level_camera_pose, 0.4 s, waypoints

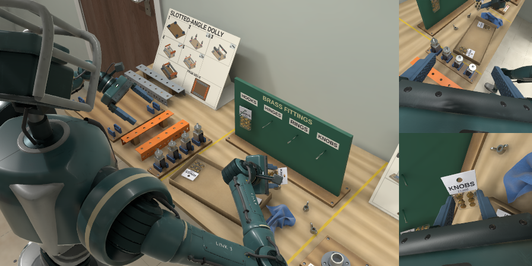R 165 959 891, 57 65 51, -2 63 -78, 43. L -245 841 1104, 76 58 -30, -37 0 -93, 110. Base. Camera 1058, -4 65 76, 100 6 0
R541740473557565551498563422043 L439710526576558470463500407110 B500500500

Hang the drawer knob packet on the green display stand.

R556736468564551557549529418033
